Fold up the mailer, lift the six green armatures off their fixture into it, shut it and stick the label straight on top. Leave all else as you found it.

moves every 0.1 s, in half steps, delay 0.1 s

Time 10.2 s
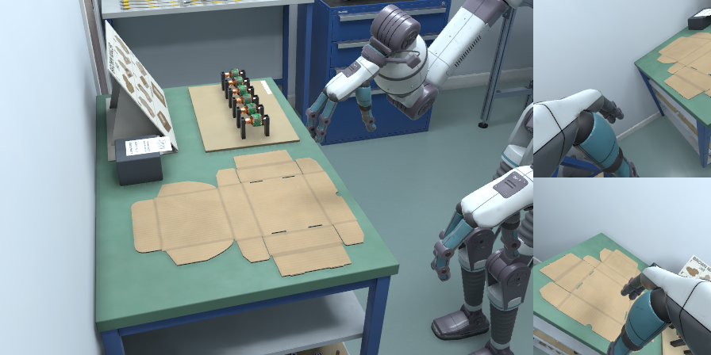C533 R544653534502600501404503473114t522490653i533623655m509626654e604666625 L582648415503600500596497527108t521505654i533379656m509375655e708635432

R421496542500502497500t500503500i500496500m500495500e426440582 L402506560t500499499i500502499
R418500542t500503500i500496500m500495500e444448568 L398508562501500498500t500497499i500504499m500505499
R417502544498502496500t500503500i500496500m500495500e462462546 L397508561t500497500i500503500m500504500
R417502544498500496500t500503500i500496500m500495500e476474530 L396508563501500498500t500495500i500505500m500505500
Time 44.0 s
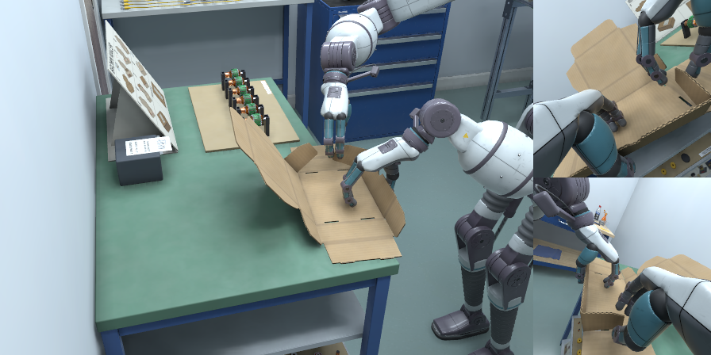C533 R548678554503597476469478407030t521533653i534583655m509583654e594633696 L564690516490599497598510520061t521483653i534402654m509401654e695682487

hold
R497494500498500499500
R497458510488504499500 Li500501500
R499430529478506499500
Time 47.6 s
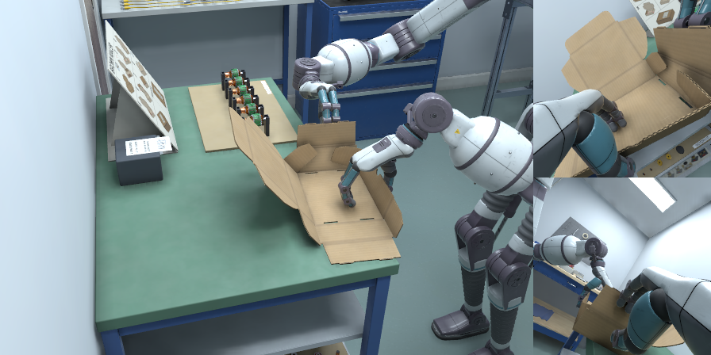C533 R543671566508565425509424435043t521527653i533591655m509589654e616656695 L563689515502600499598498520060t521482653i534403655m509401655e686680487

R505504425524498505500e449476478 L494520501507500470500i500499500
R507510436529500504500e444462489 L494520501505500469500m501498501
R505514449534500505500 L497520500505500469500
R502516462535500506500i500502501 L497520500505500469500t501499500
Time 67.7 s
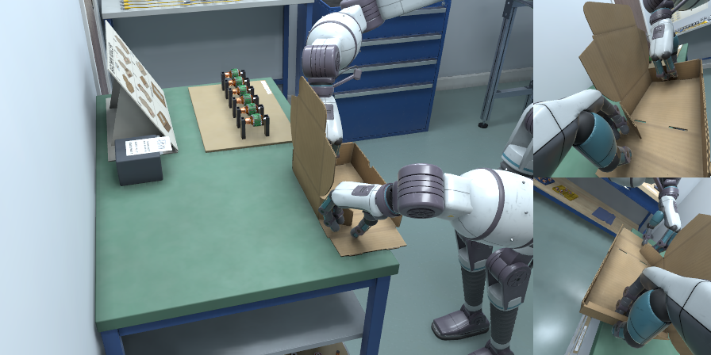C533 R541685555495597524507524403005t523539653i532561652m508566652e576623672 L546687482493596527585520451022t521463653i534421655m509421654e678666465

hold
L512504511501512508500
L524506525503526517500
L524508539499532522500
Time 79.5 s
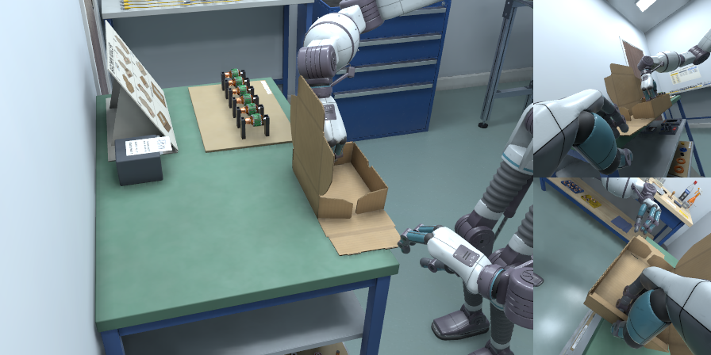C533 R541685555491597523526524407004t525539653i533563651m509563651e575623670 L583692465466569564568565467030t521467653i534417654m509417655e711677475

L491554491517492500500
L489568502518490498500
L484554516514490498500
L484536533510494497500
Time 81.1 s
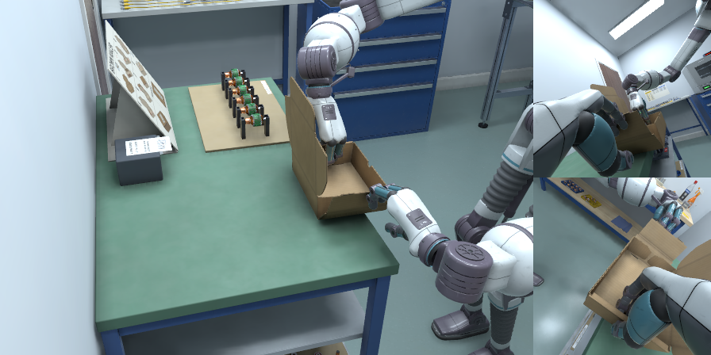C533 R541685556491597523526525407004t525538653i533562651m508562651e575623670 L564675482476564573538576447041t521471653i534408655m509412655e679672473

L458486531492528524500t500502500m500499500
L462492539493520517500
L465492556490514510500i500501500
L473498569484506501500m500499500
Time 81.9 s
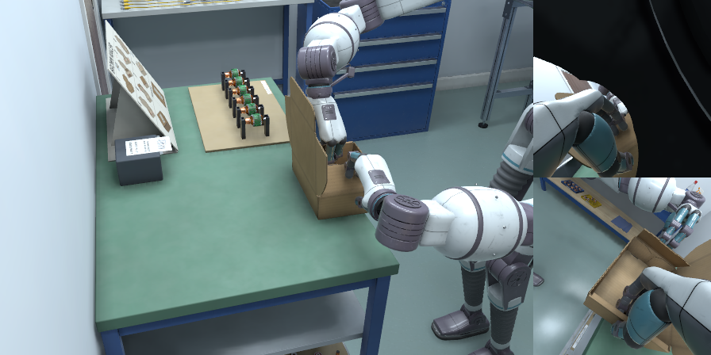C533 R541685555490597523526525407004t525538653i533562651m508562651e575623670 L553673502482576563517565426041t521473653i534413654m509411655e666669476

L489514529463500493500
L491512523464500491500i500498501
L492512521464498491500i500498501
L491516516464498491500
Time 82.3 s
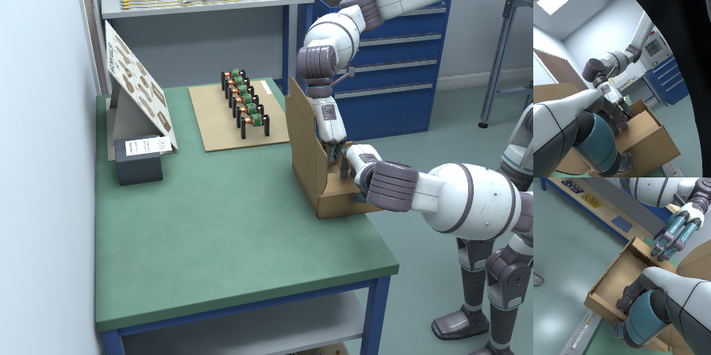C533 R541685556490597523526525407004t525538653i533562651m508562651e575623670 L552676507487590542520544412043t521474653i534410655m509411654e665666472

L492522514464500491500t500499500
L494520508476500495500i500501499
L495512504490500497500t501497500
hold
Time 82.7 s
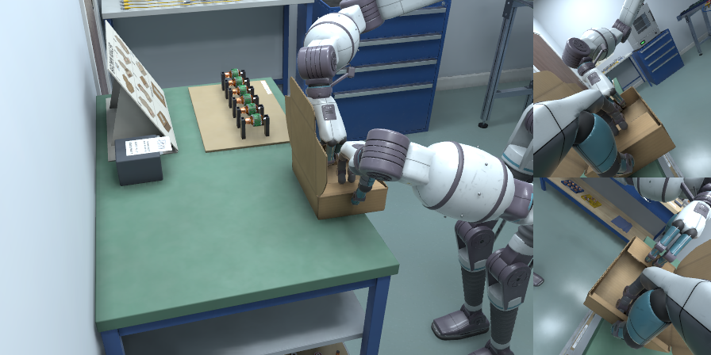C533 R541685555491597523526525407004t525538653i533562651m508562651e575623670 L552678508491597522522524405045t521476653i534410655m509411654e663663469

Li500502500m500501500
Lt501493499i500504499m500503499
L495508504494500498500t501489498i499505499m500505499
L493514510482500494500m500504499
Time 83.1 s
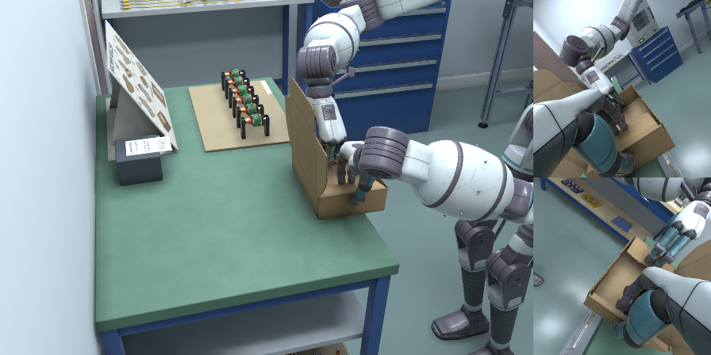C533 R541685555490597523526525407004t525538653i533562651m508562651e575623670 L552679508491597522522523405043t521475653i534413654m509412654e663663469

L492518514471500492500
L492520514467500491500
L493524513466500493500
L493526510467500491500t500489498
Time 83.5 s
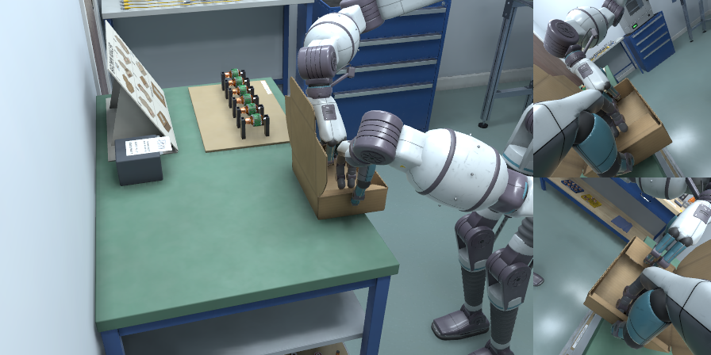C533 R541685555490597523526525407004t525538653i533562651m508562651e575623670 L551680509496600502523503403039t522474653i533416653m509415653e659659467

L494528508469500492500t500488498i500501500
L495526506471500492500t501487498i500502500m500501500
L496526505477502494500
L496522502484502496500t501485498i500503500m500503500
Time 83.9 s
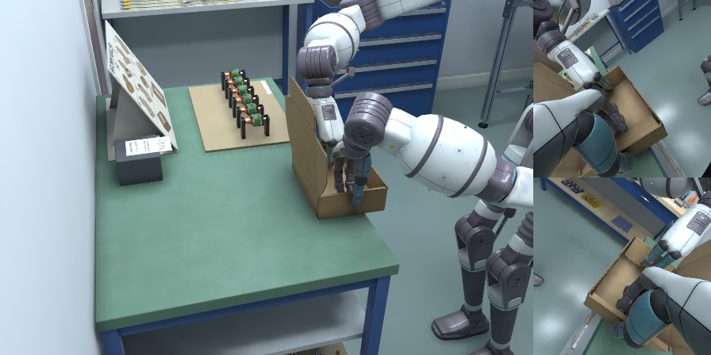C533 R541685556490597523526525407004t525538653i533562651m508562651e575623670 L552684508501598480522481405036t521473652i533417653m509415653e654656467

L497518500490500497500t501484498i500503500m500504500
Lt501483497i500504499m500504499
Lt501483497i500505500m500505499
Lt502482496i500505499m500506498
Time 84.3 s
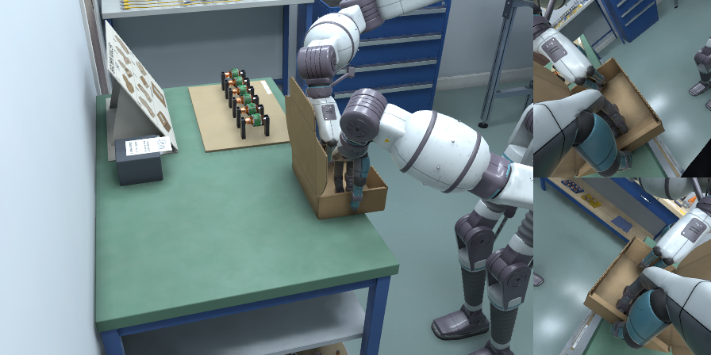C533 R541685555490597523526525407004t525538653i533562651m508562651e575623670 L552686508502596474522474406030t521470652i533420653m509418653e654656467

L496506502t502481496i500505499
L496506502t502479495i499506498m499505499
L496506502t502479495i499505499
L496506502t502478494i499505499m500505499
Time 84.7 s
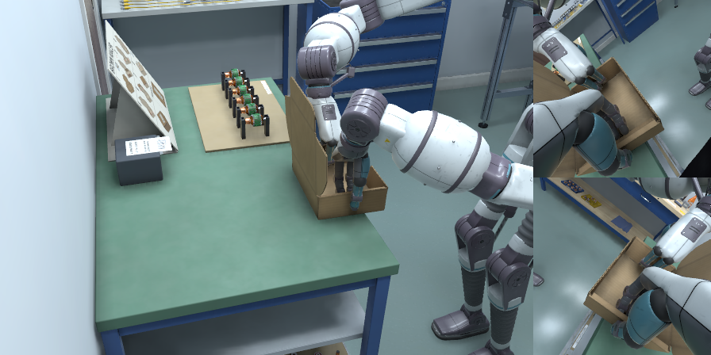C533 R541685556490597523526525407004t525538653i533562651m508562651e575623670 L552686507502596474522474406023t521467652i533424653m509423652e654656467

L497506500t502477494i500505499
L497506498i500506499m500506499
L498506496t502477493i499506498m500506498
L499506494t502476493i499507498m499507497
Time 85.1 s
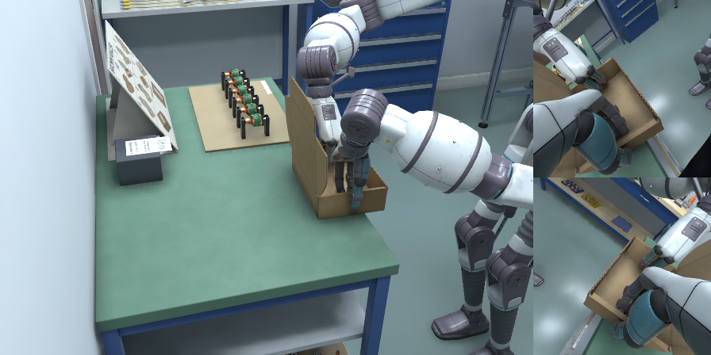C533 R541685556490597523526525407004t525538653i533562651m508562651e575623670 L552685507502597474522474406022t522465653i533424653m509422653e654656466

Lm499508497
L498508496t502474492i499510497m499511496
Lt503474492i499511497m500512496
Lt503473491i499512496
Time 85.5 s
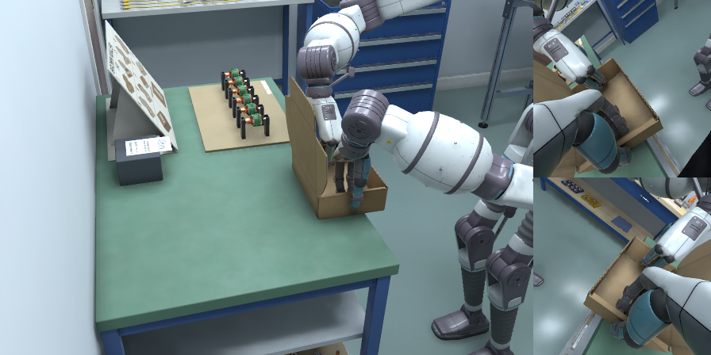C533 R541685556490597523526525407004t525538653i533562651m508562651e575623670 L552686506502597475522475406020t521464652i533424653m508422653e654656466

hold
Lt503472490i498512496m499512495
Lt503472491
Lt503472490i498511497m499509496
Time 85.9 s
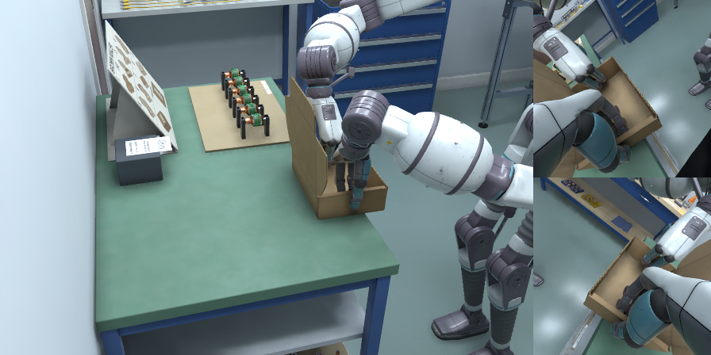C533 R541685556490597523526525407004t525538653i533562651m508562651e575623670 L552686505502597474522474406010t521459651i533429652m509429651e655655466

L494506508t501487496i500503499m500502499
L494506515t500502500i501497501m500497502
L494506515t500502500m501496502
L493506513t500500499i500496500m500495501
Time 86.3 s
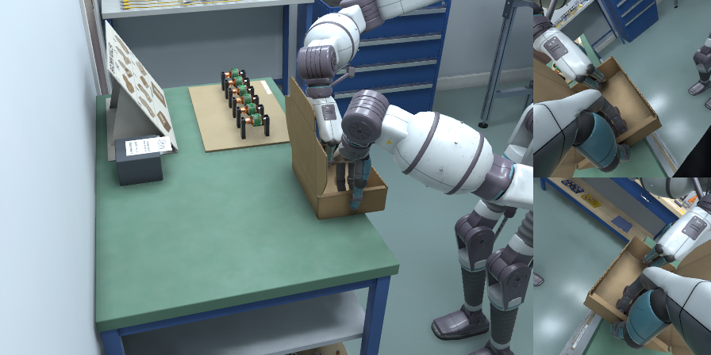C533 R541685556490597523526525407004t525538653i533562651m508562651e575623670 L552686506502596474522474406013t521464652i533430652m508430651e654656466

L495504506t500498501i501497502m500498503
Lt500498500m500500502
L497502500t500497500m500501502
Li500504500m500504500
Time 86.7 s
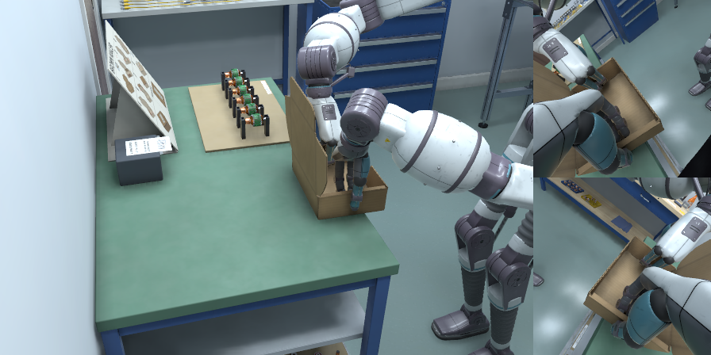C533 R541685556490597523526525407004t525538653i533562651m508562651e575623670 L552685507502596474522474406022t521469654i534426654m509427654e654656466

L497502498m500504500
L497500498i500504500m500505500
L498500496i500504500m500505500
L497500493i500504500m500504500
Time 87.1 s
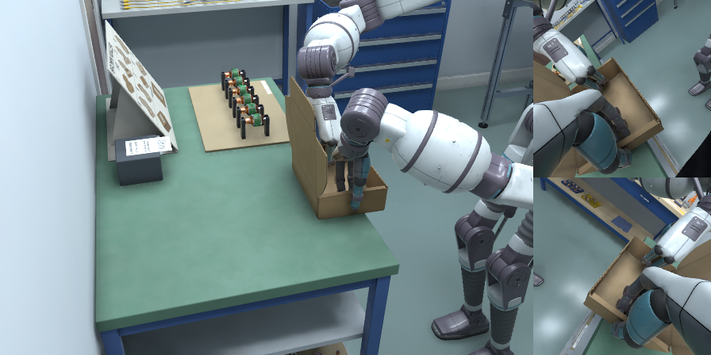C533 R541685556490597523526525407004t525538653i533562651m508562651e575623670 L552685507502597474522474406016t521468654i534430654m509432654e654655466

Li500505500m500503500
L498502496t500494499i499500499m500501499
Lt501482495i498505497m499506496
Lt503471491i497510495m499511493
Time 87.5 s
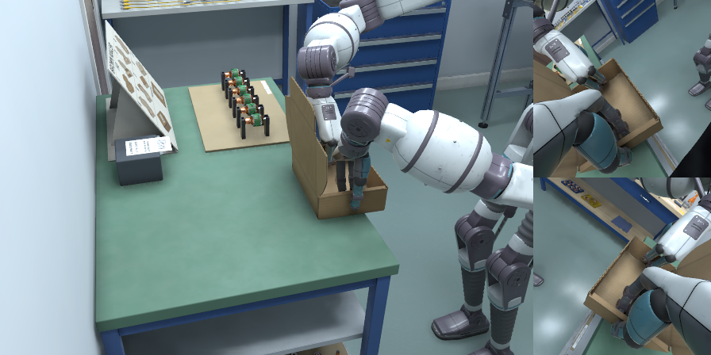C533 R541685556490597523526525407004t525538653i533562651m508562651e575623670 L552685506502597474522474406010t521465653i533434654m509435654e654655466

Lt504468488i497513494m499514492
hold
L497502500t503469489i498513495m497515493
Li498512495
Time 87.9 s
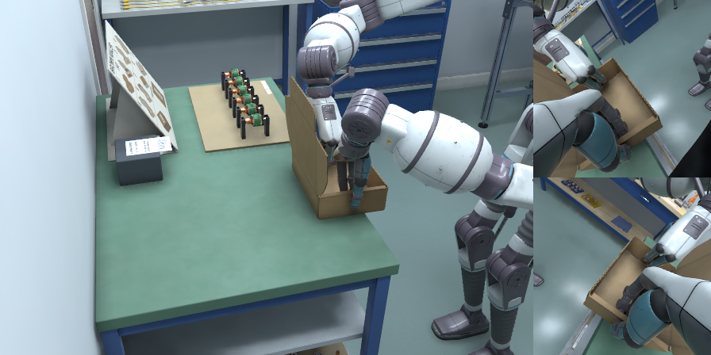C533 R541685556490597523526525407004t525538653i533562651m508562651e575623670 L552685506502597474522475406005t522461652i532436653m511436653e654655466

hold
hold
L496504499498500499500
R500524503
R500516503
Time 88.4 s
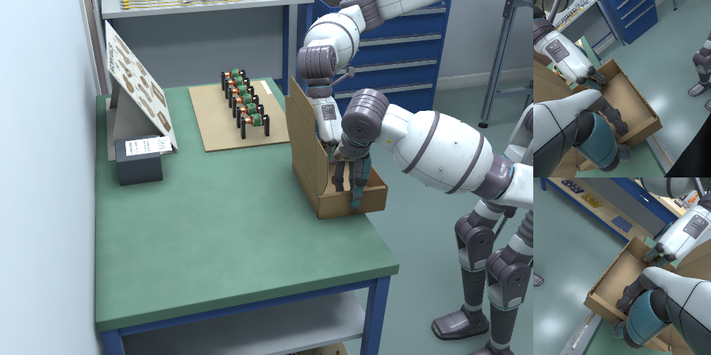C533 R541685556490597523526525407004t525538653i533562651m508562651e575623670 L552685506502597475521475406004t521461653i533437653m503437653e654655466

R495512504 L489504502
R484508508 L481504506t502468488m504514492
R464508516500498500500e496488499 L463504513498498499500
R441508524500496500500 L445504525498496499500
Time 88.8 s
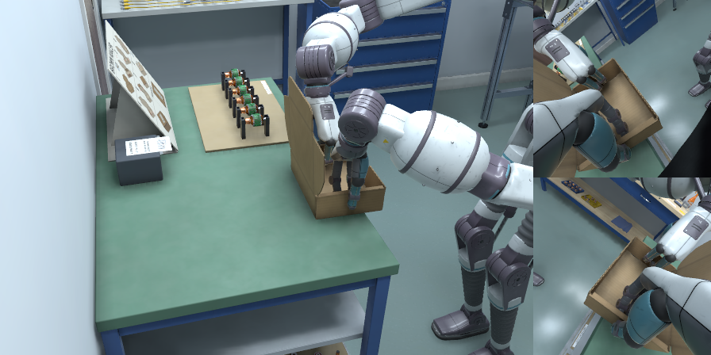C533 R538685557491597523527524407004t525539653i533563652m509563652e575622670 L549685507502597475521475405004t521462653i533437653m503437653e651655467

R423508531 L428504532497494500500
R414508534503496500500 L418504535497494500500
R412508533 L418504535
R416508531502496501500 L422504533497496500500t501468488m504516491
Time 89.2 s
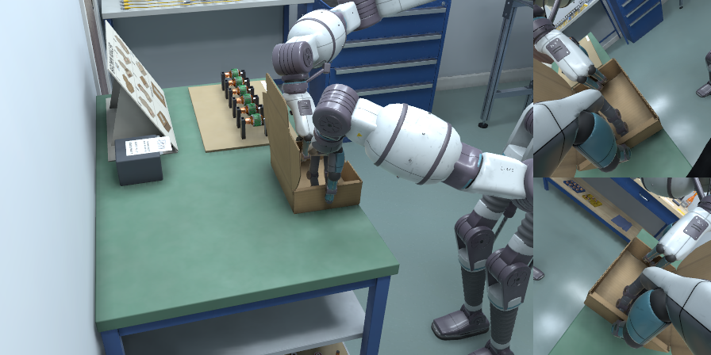C533 R522685563491597522528524407004t525539653i533563652m509563652e573620668 L534685513503597475523475406004t521461653i533437653m503437654e638651475

R431506527502496501500 L436504528497496500500
R452506519 L455504522497496500500
R472508512 L475504511i498511495m500513492
R489510505502498501500 L491508506
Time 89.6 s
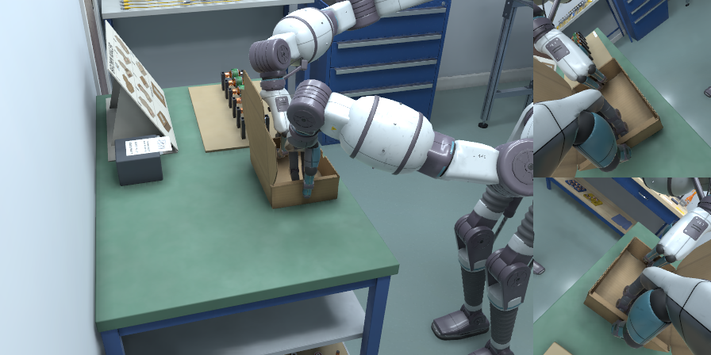C533 R512685567490597522530524408004t525539653i533563652m509563652e572618666 L524685517504597475525474407004t522461653i533437653m508437653e631648481

R497514500t499518495i499495498m499495498 L499508502t499483495i499506498m499507497
R500516500t500499500i500499500m500499500 L500512500t499500500i499500500m499501500
Ri500501500m500501500 Lt500501500i499500500m499500500
Li499499500m500499500
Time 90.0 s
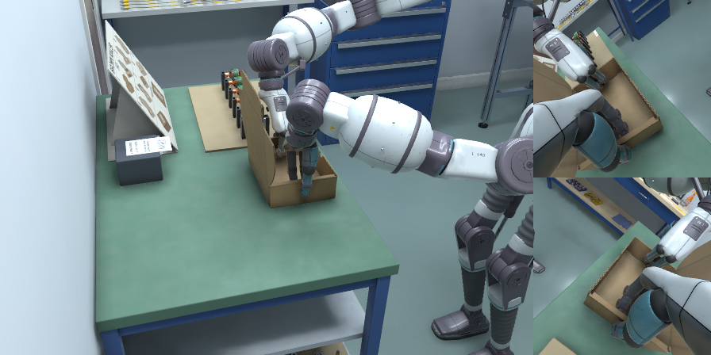C533 R512686567490597522530524408007t525536653i533564652m508563652e572619665 L524685518503597474525474407007t521464653i533436653m508437654e630647482

R497510500t500501500i500501500m500502500 Lt500499500
Rt500500499i500501500m500502500 Lt500499500i500498500m500498500
Rt500496499i500506500m500506500 Lt500503500i501494500m499494500
Rt498494500i501513502m501513502 Lt500506499i501486500m500486500
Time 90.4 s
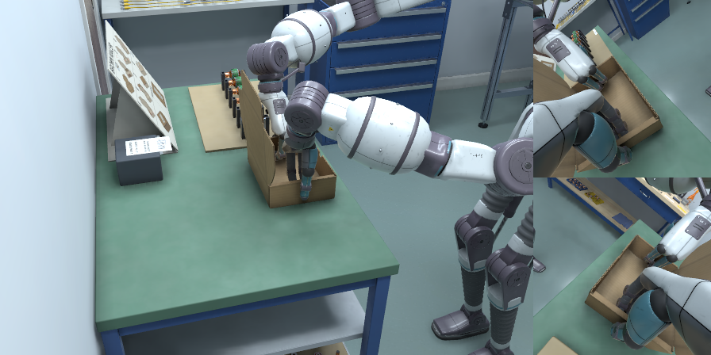C533 R511687567490597523530525408011t525536653i533567652m508566652e572619665 L524686518503596474525474407012t521465653i533433653m508433654e630647482

Rt497496500i500515502m501513502 Lt500505500i501486501m500485501
Rt497500501i500508502m500509502 Lt500501500i500491501m501491501
Rt498503500 Lt500498500
Rt499504500 Lt500496500
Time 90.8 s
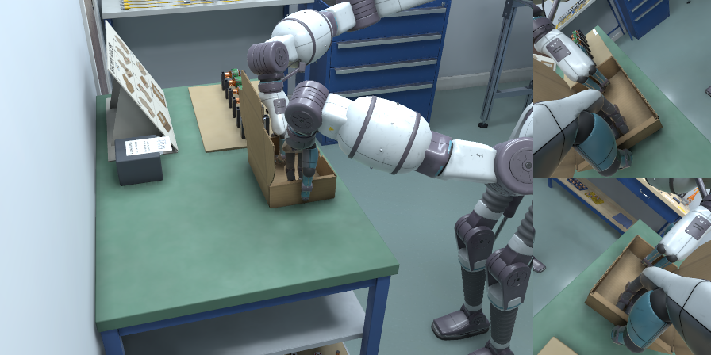C533 R511687567490597523530525408027t522533653i534580655m509580654e572619665 L524686517503596474525474407028t521468653i533420654m509419655e630647482

R500492503494502498500t499502500i500501500m500501501 L504496498508500503500
R502474511481506499500 L506482492519500508500
R500454520471508499500m500501500e519500563 L510466483528500513500i500499500m500499500
R500446524468506497500 L511454481532500513500
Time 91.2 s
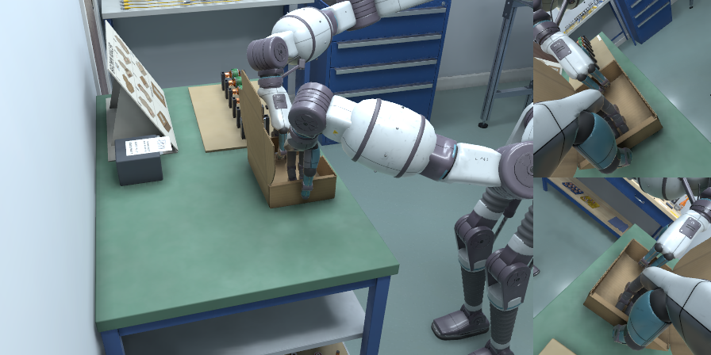C533 R511682568491599513528515405026t521535653i534581655m509581655e574619672 L524683516499599484526485405026t521466653i533419654m509419655e633649479

R495444528469502495500 L510450475533500512500
R489452536471500492500 L509452460529500508500
R487468535480500493500 L506464460521500505500
R490484520 L502482477510500503500
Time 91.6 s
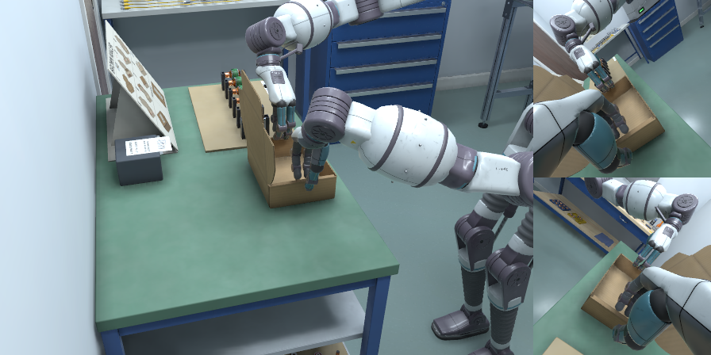C533 R510672574494600494527496404026t521535653i534581655m509581654e578619681 L526672511491600503527505404027t521466653i533419654m509418655e638651475

R498498506497500498500
hold
hold
hold
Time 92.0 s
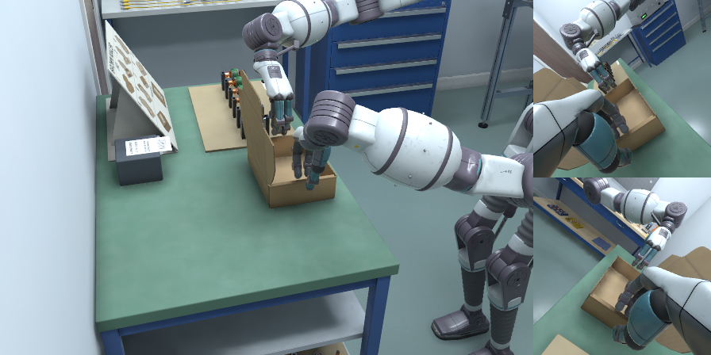C533 R509671575495600493527494404026t521535653i534581655m509581654e578620682 L526672510491600505527507404027t521466653i533419654m509418655e639651475

hold
L502502501
R503500500 L506504502
hold
hold
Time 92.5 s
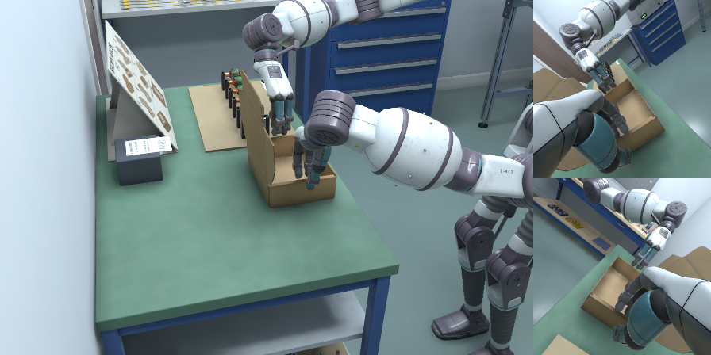C533 R510671574495600493527494404026t521535653i534581655m509581654e579620682 L527673510491600505527507404027t521466653i533419654m509418655e639651475

R502502501
hold
hold
R498512503 L496512505
R496522505500502500500 L494520508500502500500
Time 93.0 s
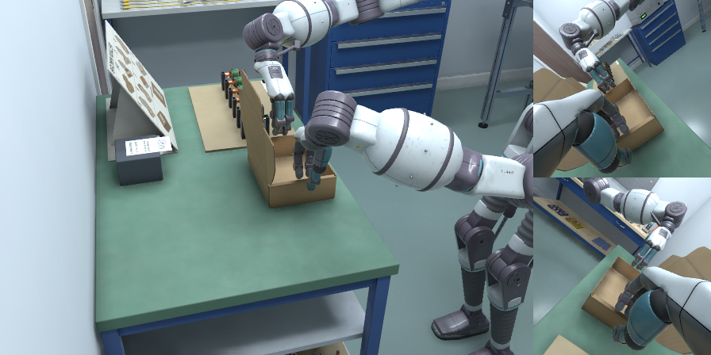C533 R510671575495600493527494404026t521535653i534581655m509581654e579620682 L526673510491600505527507404027t521466653i533419654m509418655e639651475

R498530503 L495530506
R498534503 L497530500
R498536503500500500500 L498530499i501500501
L497528498500500497500m501497503
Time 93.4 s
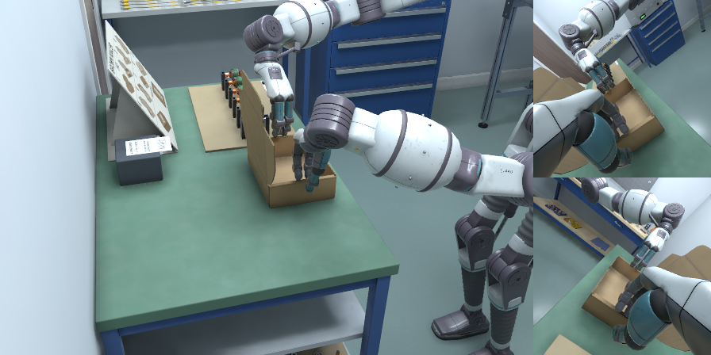C533 R510673575495599491525493404025t521535653i533580654m509581654e580621682 L526675512490599505526508404025t521466653i533420654m508421652e639651476

Ri501503502 Li501499501m501496503
R495526504t500498500i501505502m500502500 L496518495t500502500i500495501m501492504
R492494504t500497500i501507502m500503500 L497480488t500504500i500492501m501489505
R489460509505500506500t500498500i501507502m500502500e492470519 L498438479500500500500t500502500i500494501
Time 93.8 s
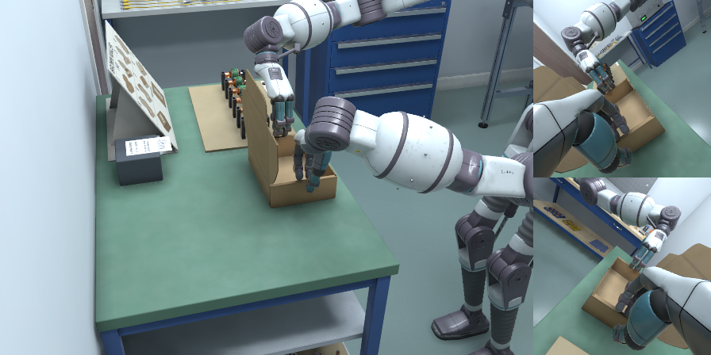C533 R510673575497599490525491404027t521534653i533580654m509582654e580622682 L527675512491599507526509404027t521467653i534418655m509420652e639652475

R478438526504500515500t500496500i501510502m500504500 L498410462506498512500t500504500i500493500m501488503
R469424549502502524500t500499500i500503500m500501500 L507402446514496525500t500501500i500500499m500500499
R471450571501504526500t500496500i500501499m500504500 L517432438519494531500t500504500i500498499m499501498
R467474577500504527500t500499500i500497499m500501500 L517458438521494532500t500502500i500501500m499503498
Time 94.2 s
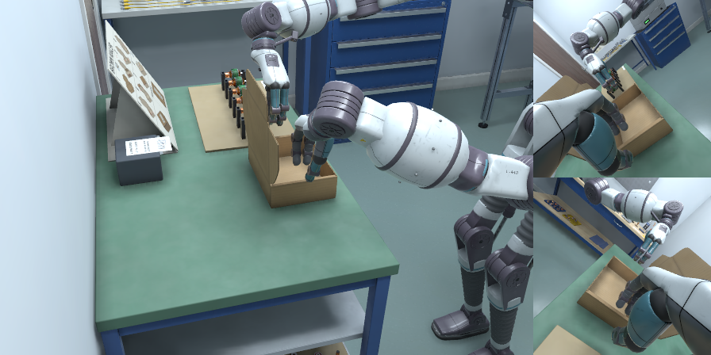C533 R505662582486599492525496403036t521531653i534588655m509585654e581615691 L526659504480597512527517405038t521470653i534412655m510410656e644651469

R456486582501504530500t500496500i500502500m500504500 L507472439523494534500t500505500i500496500m500498499
R453496575500504527500t500496500i500503500m500504500 L502482442521494530500t500507500i500494500m500494500
R469502549500504517500 L502496462514496518500t500510500i500491500m500490500
R490502520 L502500484t500509500i500492500m500492500
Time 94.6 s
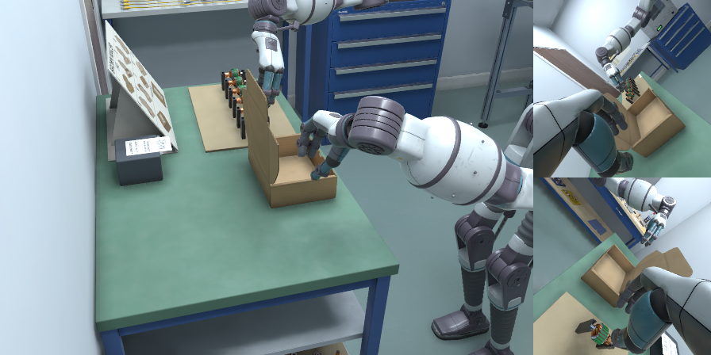C533 R496659597468594493522500403043t521527653i534590655m509590654e586613701 L527652492460588524525536410049t521476653i534407655m509407654e652656468

R500502503502500501500 L501504498502500501500
hold
L500506500500500500500
hold
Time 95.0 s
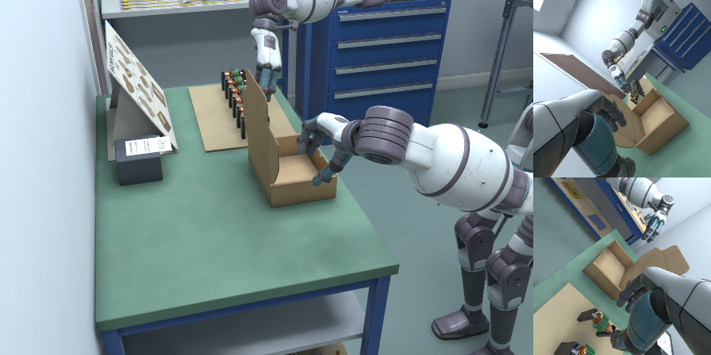C533 R496659598466594493522501402045t521526653i534590655m509591654e586613701 L527652492458587525525538411062t521483653i534401654m509401654e653656468

R500506500501500498500e497494498
R499528502510500490500e486494482 L502504501
R498552503520500482500
R497572500526502477500
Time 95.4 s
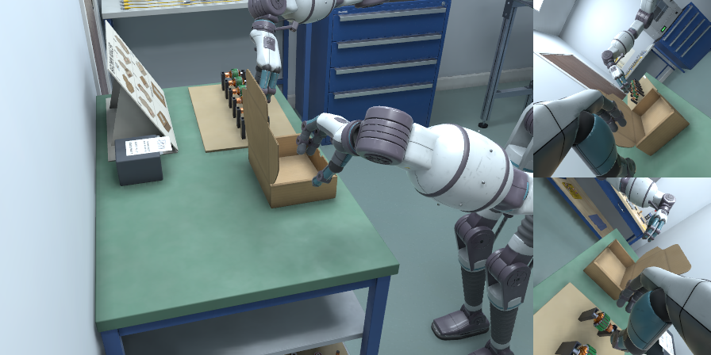C533 R496662599470595497522504403045t521526653i534590655m509591654e584612698 L527652492458587525524537411062t521483653i534401654m509401654e653656468

R497570498526504477500
R497556498519502484500
R500544500
R502528504
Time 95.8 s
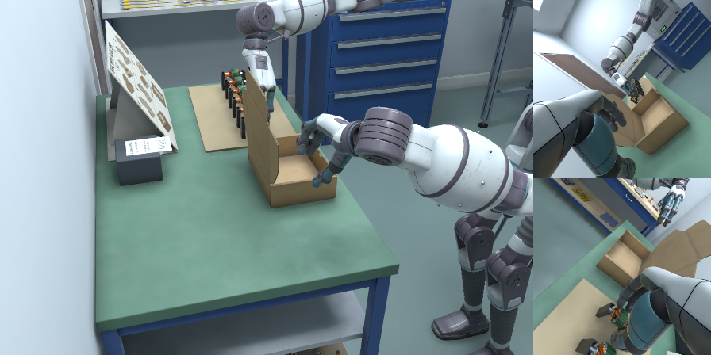C533 R496674599483598511523515404046t521526653i534591655m509593655e579614689 L527652491458587525525537411062t521483653i534401654m509401654e653656468

R501512506502502501500m500497500
Rm500496499
Rt501502500i500498500m500498499
Rt501505500i500494500m500499499
